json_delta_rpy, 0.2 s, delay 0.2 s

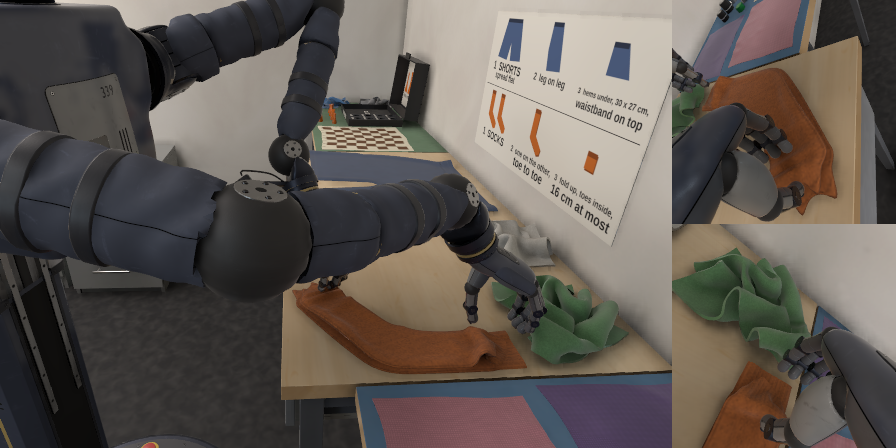R 659 102 206, 0 0 -100, 97 24 0, 48, tips 15 15 124, 21 79 125, 4 79 125, -13 79 122, -27 81 109. L 363 169 185, 0 0 -100, -77 64 0, 34, tips 15 -25 124, 21 -72 125, 4 -75 125, -12 -75 121, -28 -77 109. Base. Camera 511 -482 624, -16 88 -45, 98 19 4

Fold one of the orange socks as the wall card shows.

{"right": {"grip": 0.51}, "left": {"position": {"x": -0.3, "y": -0.4, "z": -9.2}, "rotation": {"roll": 0.0, "pitch": 0.0, "yaw": 0.3}, "grip": 0.43}}
